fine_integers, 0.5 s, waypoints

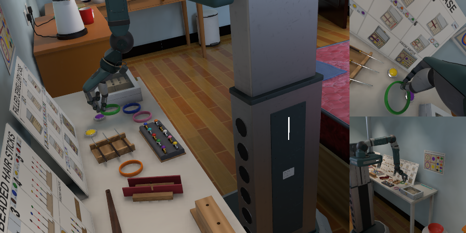R 187 495 72, 0 1 -100, 28 96 1, 0, tips 15 39 125, 16 54 126, 7 44 68. Base. Camera -977 674 615, 83 -31 -47, -42 -90 -14
18692,49510,7157,-4462,-31075,-121,0,1459,3896,12529,1623,5430,12554,670,4426,6786,0,0,0

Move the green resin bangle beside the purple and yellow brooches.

18684,49570,2930,-4473,-31077,-116,0,1547,4481,12343,1687,4882,12369,671,4428,6763,-2,0,0
